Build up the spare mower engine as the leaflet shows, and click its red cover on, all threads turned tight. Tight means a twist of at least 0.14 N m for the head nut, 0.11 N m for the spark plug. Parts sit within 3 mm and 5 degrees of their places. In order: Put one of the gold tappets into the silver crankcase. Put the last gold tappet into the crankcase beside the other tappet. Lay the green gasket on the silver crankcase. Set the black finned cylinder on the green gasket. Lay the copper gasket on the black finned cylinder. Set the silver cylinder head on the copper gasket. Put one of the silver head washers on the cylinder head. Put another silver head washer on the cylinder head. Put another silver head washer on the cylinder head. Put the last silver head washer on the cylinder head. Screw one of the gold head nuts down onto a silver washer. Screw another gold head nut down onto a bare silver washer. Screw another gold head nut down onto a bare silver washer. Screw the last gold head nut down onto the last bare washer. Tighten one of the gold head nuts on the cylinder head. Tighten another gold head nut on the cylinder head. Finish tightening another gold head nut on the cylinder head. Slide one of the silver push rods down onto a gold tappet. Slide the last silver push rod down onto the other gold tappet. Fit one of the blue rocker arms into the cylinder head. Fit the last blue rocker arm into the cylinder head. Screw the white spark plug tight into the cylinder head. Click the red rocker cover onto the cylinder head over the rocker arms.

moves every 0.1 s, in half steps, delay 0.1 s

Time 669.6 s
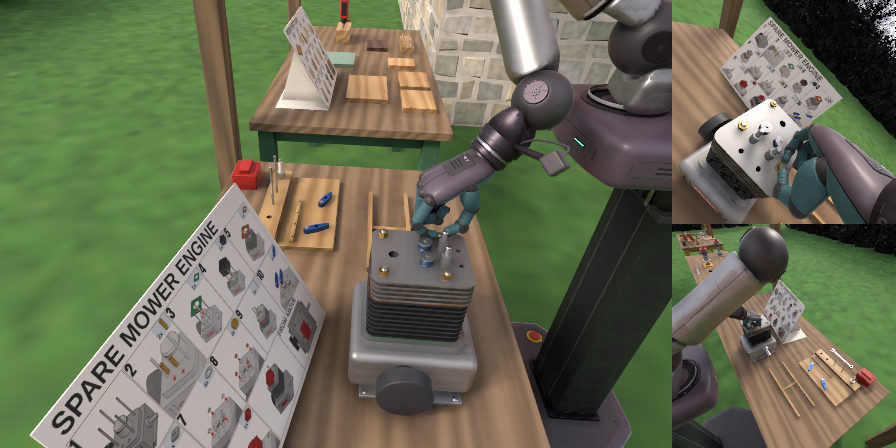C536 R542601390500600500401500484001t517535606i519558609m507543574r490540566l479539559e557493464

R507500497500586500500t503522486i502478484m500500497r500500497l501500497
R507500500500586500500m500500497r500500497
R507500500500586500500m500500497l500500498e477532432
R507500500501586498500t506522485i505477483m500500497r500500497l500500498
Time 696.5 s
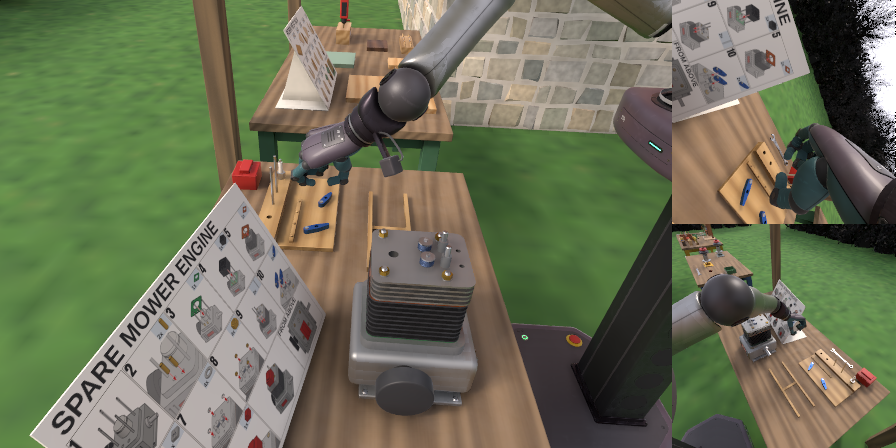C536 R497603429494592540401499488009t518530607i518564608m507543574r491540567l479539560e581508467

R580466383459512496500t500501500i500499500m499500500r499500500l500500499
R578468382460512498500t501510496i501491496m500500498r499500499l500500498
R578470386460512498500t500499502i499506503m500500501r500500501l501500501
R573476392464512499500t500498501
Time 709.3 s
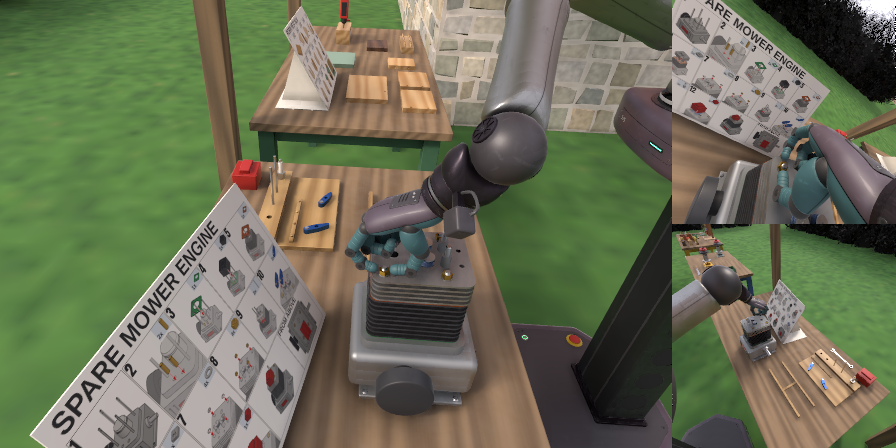C536 R519602370500600501407500537006t516532607i521562609m507543571r490540563l479539557e576513438

Rr500500502
Rm500500501r500500502l500500502
R502498501499494502500
R500498503499458502500e500498542
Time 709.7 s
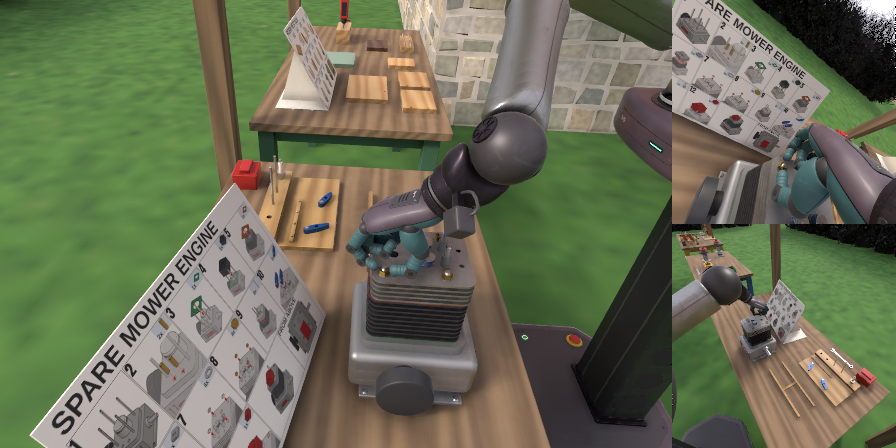C536 R519602370500600501407500537006t518532606i518562608m506543573r490540565l479538558e576513438

R500498503500424500500
R501496506500428500500
R502496504499454502500
R504496501499480502500
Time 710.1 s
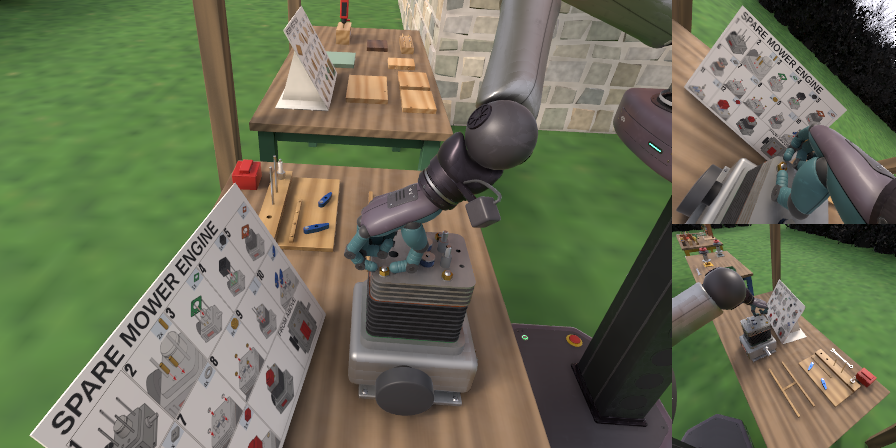C536 R519602371500600501400500506006t518532606i518562608m506543574r490540566l478538559e576512445

R503498500
hold
hold
Rt500505500i501495500
hold
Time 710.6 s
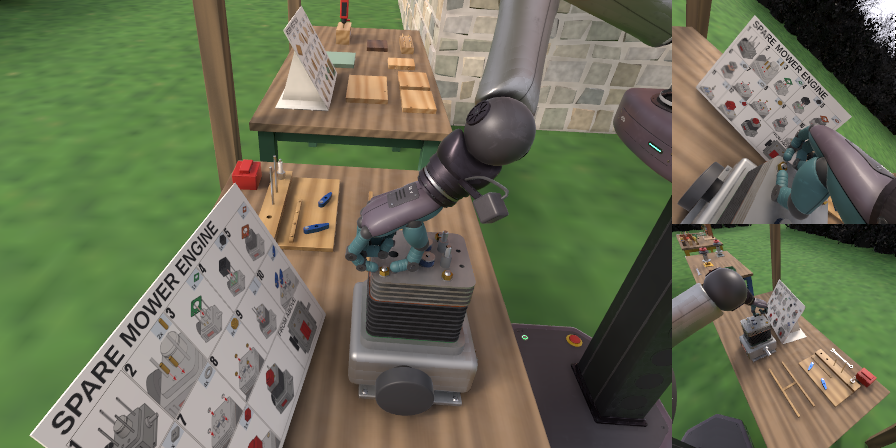C536 R519602370499600501400499500006t518532606i518562608m506543574r490540566l478538559e576512448

Ri500495500
Rt500498500i499500500
Rt501506496i501492495m500500499r500501499l500501499
Rt502512493i503487492m500500497r500500497l501501498
R503498502500514500500t501510495i502489494l501501497
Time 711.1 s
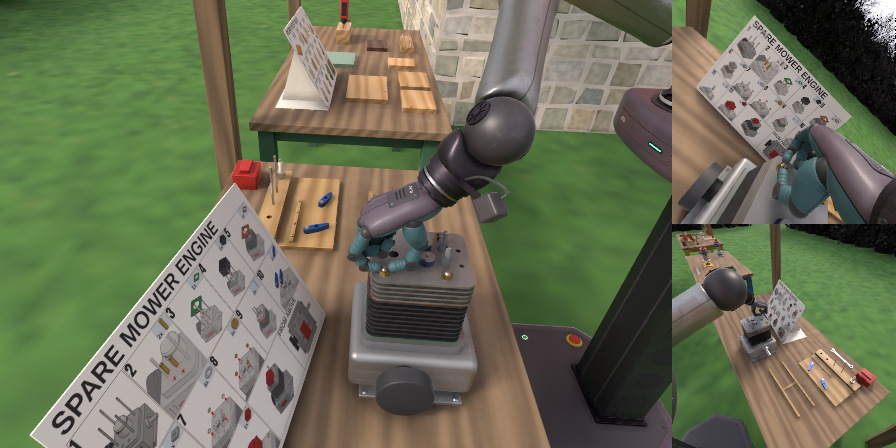C536 R519602370499600500400499500001t518534606i518558608m506543574r490540565l478539559e576512448

R504498501500540500500t501512494i502488494m500500497r500500497
R504500501500550500500i501488493m500500497r500500497l500500498
R504500501500540500500t502513493i502487493m500500497l500500498
R504500501t502514492i499486492m500500497r499501498l500501498
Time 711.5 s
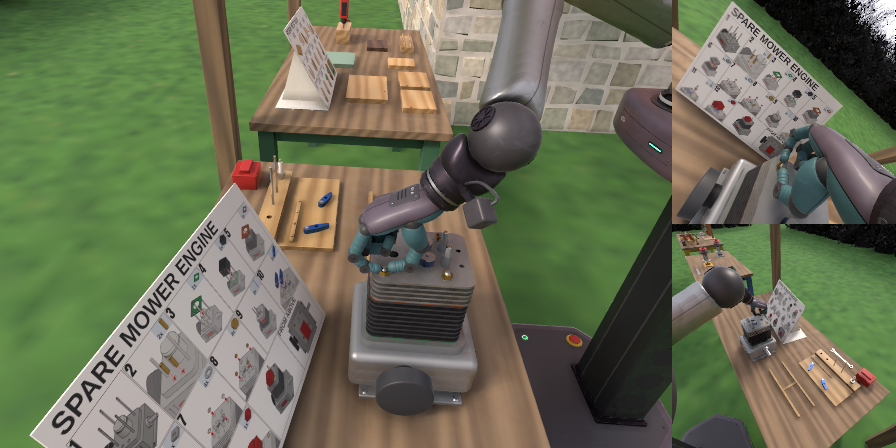C536 R519602370500600500402499519000t517535606i525557608m506543569r491540561l479540556e576512444

Rt503515491m500501498
Ri496486491l500501499
Rt506516491i501484489m500501499r500501499
hold
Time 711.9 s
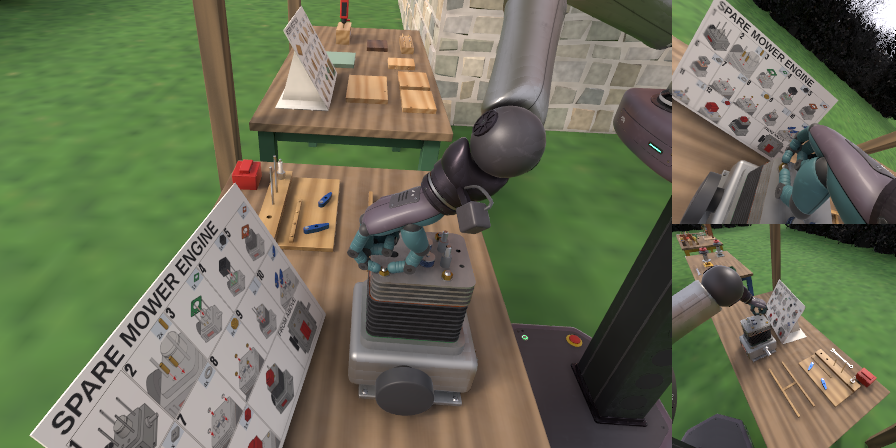C536 R519601370500600500403499524001t515535606i518558609m506544567r490541560l478541554e576513441

Rt506517490i504483488m500500499r500501499l500500499
hold
Rt505518489i503481487m500500499r500501499
hold
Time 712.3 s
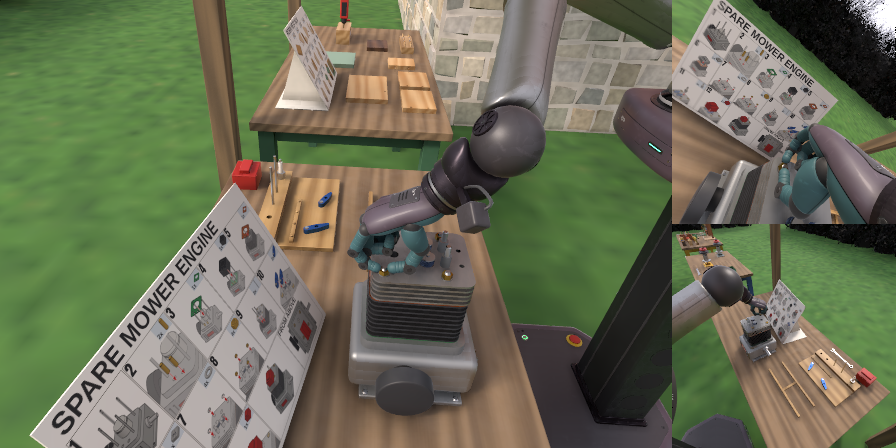C536 R519601370500600500403499524001t516535606i518558609m506544566r490542559l478541553e576513441

hold
R504500505500518500500t506519488i504480486m500500499r500500499l501500499
R505500503500532500500
R505500503500532500500t506521487i504479484
R505500503500522500500
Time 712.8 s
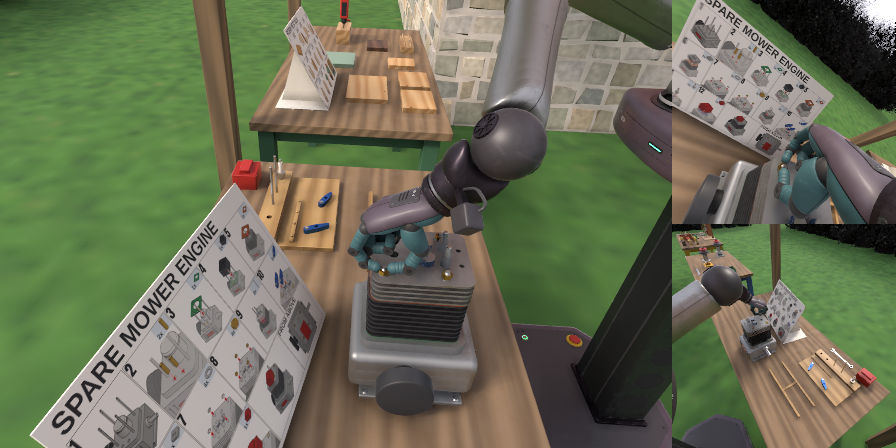C536 R519601370500600500405500530001t516535606i519558609m506545565r490542558l479541552e576513439

hold
Rt506522486i505478483m500500499r500501499l500501499
hold
Rt506523485i505477482
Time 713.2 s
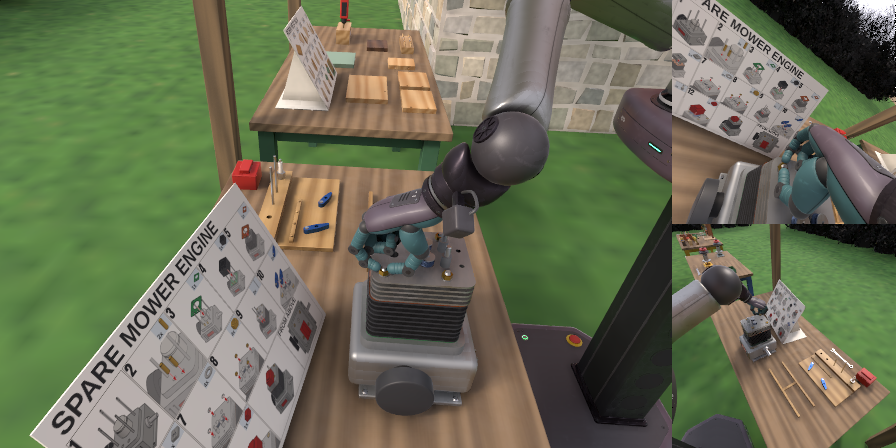C536 R519601370500600500408499539001t516535606i519558609m506545564r490543557l479541552e576513437

hold
hold
hold
hold
R505500503500522500500
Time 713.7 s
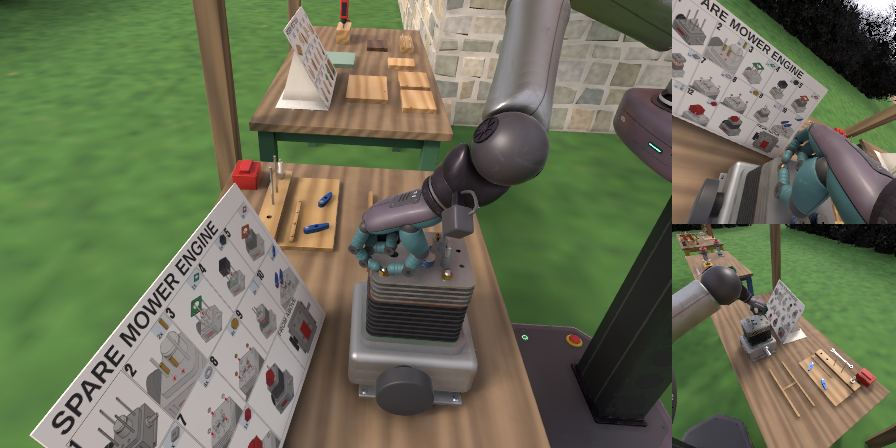C536 R519601370500600500408499539001t516535606i519558609m506544564r490543557l478542551e576514437

R505500503500542500500
R505500503500542500500
hold
hold
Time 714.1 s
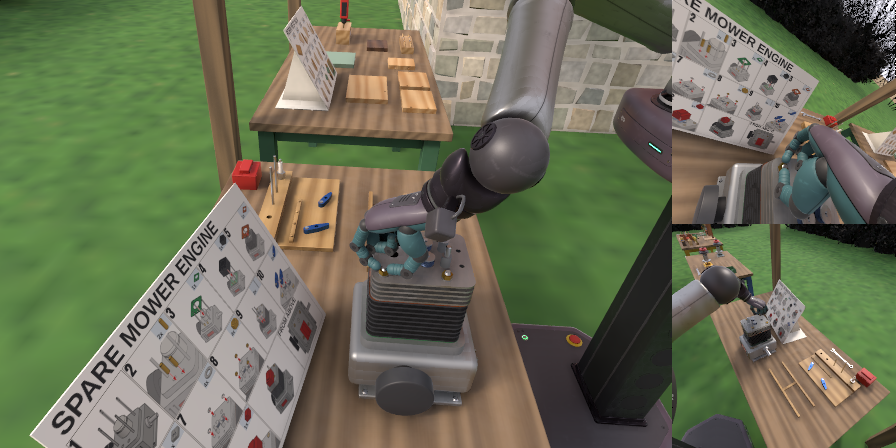C536 R519601370500600500416500554001t515535606i519558609m506544564r490543557l478542551e576515433

hold
hold
hold
hold
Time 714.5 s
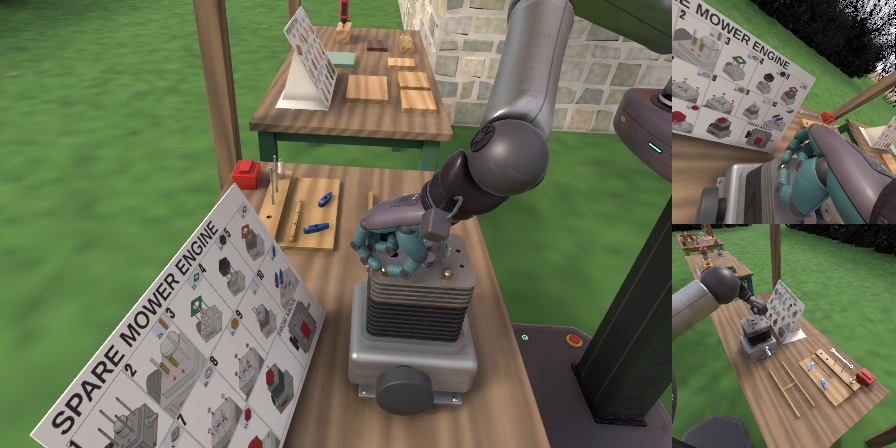C536 R519601370500600500417500556001t516535606i519558609m506544564r490543557l478542551e576515432

hold
hold
R505500503500520500500
R505500503500538500500t507523485m500501499r499500499e497526469
R505500503500538500500
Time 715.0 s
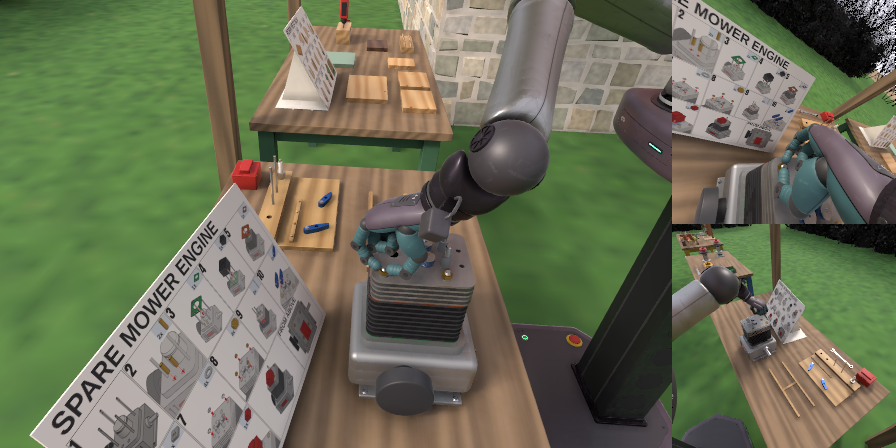C536 R519601370500600500418500557001t516535606i519558609m506544564r490543557l478542551e576516431

hold
hold
hold
hold
